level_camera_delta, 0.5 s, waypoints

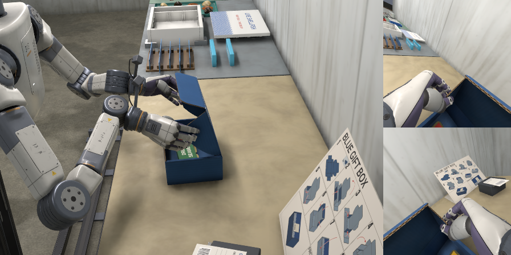R -27 676 1219, 75 49 45, 54 -7 -84, 0, tips 18 38 124, 23 53 127, 4 50 125, -12 45 120, -27 49 109. L -52 676 1458, 83 49 -28, -36 7 -93, 0, tips 17 -38 124, 21 -54 126, 4 -51 125, -12 -46 121, -27 -49 109. Base. Camera 843, -2 48 88, 100 4 0

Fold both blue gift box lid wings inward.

R480534507513504509501t498515495i498486495m500499499r500500500l500500500 L481535489485496505500t499485495i499510496m500503499r500500500l500500500 B500500500
